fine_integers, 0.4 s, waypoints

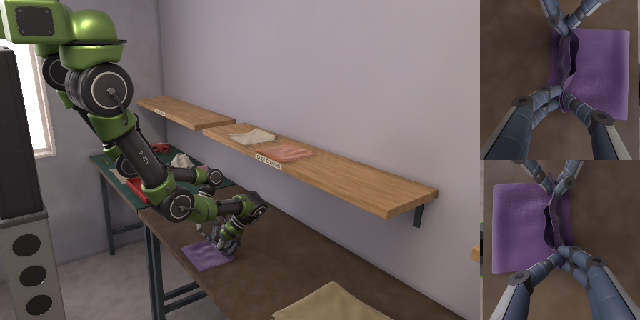R 513 -68 819, 5 39 -92, 100 0 5, 0, tips 0 -5 145, 12 5 148, -12 4 147. L 515 54 818, 5 -39 -92, -100 0 -5, 0, tips 0 10 147, 12 -5 147, -12 -7 148. Base. Camera -128 -1114 1607, 52 78 -33, 83 -56 0
51293,-6796,81908,-20099,-20334,-4662,0,0,-453,14466,1151,511,14776,-1152,417,14669,51473,5433,81788,20075,-20326,4644,0,0,979,14689,1151,-516,14744,-1152,-739,14779,0,0,0

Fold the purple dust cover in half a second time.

51321,-6826,81744,-20060,-20273,-4564,30,0,1757,13165,1151,-1595,13623,-1152,-1438,13638,51422,5467,81617,20077,-20284,4519,51,0,-1897,13117,1151,1564,13633,-1152,1364,13702,-13,7,0
